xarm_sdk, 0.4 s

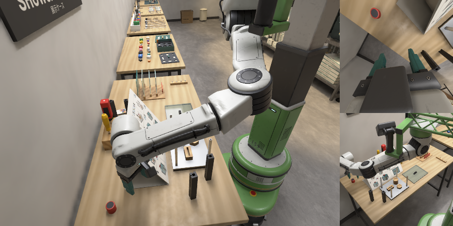R 846 182 199, 0 0 -100, -86 -50 0, 64. Base. Camera 897 581 768, -33 -73 -60, -90 44 -4
arm.set_servo_cartesian([845.8, 182.3, 199.3, -180.0, 0.2, -59.8])
arm.set_gripper_position(581)
base.move(0.0, 0.0, 0.0)

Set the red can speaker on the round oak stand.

arm.set_servo_cartesian([845.9, 182.5, 199.2, -180.0, 0.1, -59.8])
base.move(60.3, -35.7, -0.1)
